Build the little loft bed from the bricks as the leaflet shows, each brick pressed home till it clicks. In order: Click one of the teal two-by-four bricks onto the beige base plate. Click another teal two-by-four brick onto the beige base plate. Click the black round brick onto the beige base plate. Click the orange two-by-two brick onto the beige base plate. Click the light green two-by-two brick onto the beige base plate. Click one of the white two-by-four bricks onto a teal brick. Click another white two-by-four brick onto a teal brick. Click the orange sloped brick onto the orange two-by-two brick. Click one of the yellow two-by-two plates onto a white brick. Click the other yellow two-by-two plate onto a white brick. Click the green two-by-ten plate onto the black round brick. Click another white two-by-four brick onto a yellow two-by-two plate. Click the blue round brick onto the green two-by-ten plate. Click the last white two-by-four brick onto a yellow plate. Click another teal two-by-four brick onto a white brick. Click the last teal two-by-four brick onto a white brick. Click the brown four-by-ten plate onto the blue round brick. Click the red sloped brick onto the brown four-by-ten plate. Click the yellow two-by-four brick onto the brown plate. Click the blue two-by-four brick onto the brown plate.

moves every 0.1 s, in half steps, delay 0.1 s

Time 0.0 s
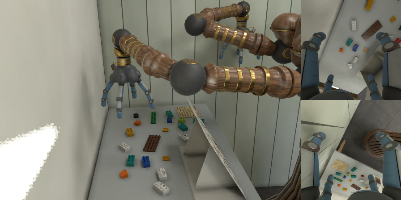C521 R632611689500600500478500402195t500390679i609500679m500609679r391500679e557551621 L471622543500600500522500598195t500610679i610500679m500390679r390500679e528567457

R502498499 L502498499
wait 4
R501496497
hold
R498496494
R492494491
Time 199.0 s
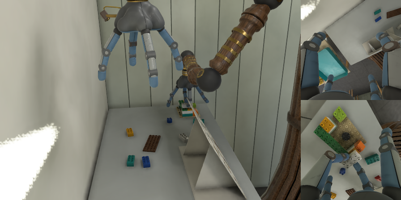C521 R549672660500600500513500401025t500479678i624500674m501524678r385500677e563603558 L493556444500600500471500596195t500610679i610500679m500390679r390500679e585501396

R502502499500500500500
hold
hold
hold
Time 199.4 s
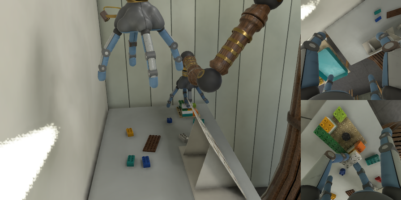C521 R549673660500600500513500401025t500479678i624500674m501524678r385500677e563603558 L493557444500600500471500596195t500610679i610500679m500390679r390500679e585501396

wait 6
R502502499500498500500
R501504502
R501506502
R503504501
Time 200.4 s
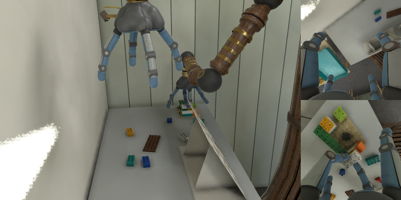C521 R549673660500600500514500401025t500479678i624500674m501524678r385500677e563603558 L493557444500600500471500596195t500610679i610500679m500390679r390500679e585501396

R502504499
R502504499
R502504499
R503504501
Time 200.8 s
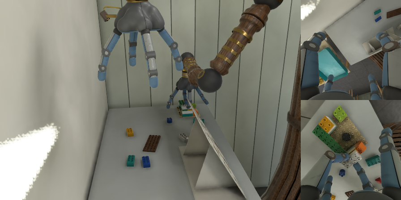C521 R549675660500600500514500401025t500479678i624500674m501524678r385500677e563603558 L493557444500600500471500596195t500610679i610500679m500390679r390500679e585501396

hold
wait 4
R502500499
R503498501
hold
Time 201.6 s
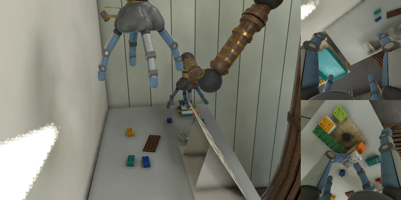C521 R549675660500600501514501401025t500479678i624500674m501524678r385500677e563603557 L493557443500600500471500596195t500610679i610500679m500390679r390500679e585501396

R503498503
R503500501
R503502501
R502502499
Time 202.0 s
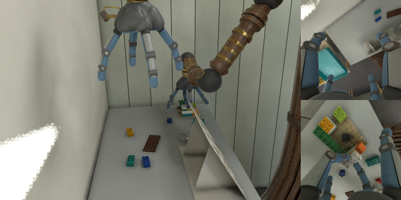C521 R549675661500600500514500401025t500479678i624500674m500524678r385500677e563603558 L493557444500600500471500596195t500610679i610500679m500390679r390500679e585501396

R500504500
hold
hold
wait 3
R502508499e508506498
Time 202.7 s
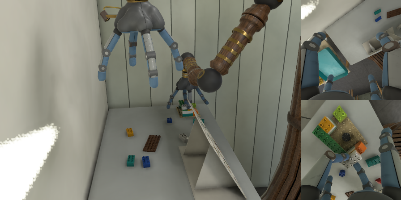C521 R549675661500600500514500401025t500479678i624500674m501524678r385500677e563603558 L493557443500600500471500596195t500610679i610500679m500390679r390500679e585501396

R502514499
R502520499
R502526499
R503530501
